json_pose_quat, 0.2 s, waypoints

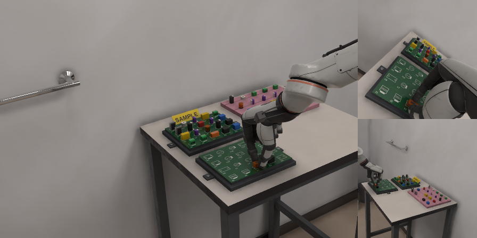R 548 208 46, 4 0 -100, 100 -2 4, 0, tips 21 52 176, 23 80 178, 9 64 89, -14 60 80, -31 59 73. Base. Camera -234 803 654, 81 -39 -44, -46 -88 -8
{"arm": {"position": [0.548, 0.208, 0.046], "rotation": [0.012, 0.713, 0.701, 0.015], "gripper": 0.000, "thumb": [0.021, 0.052, 0.176], "index": [0.023, 0.080, 0.178], "middle": [0.009, 0.064, 0.089], "ring": [-0.014, 0.060, 0.080], "little": [-0.031, 0.059, 0.073]}, "base": [0.000, 0.000, 0.000]}

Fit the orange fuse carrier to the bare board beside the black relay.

{"arm": {"thumb": [0.027, 0.094, 0.156], "index": [0.031, 0.039, 0.157], "middle": [0.009, 0.063, 0.091], "ring": [-0.014, 0.060, 0.081], "little": [-0.030, 0.059, 0.074]}}
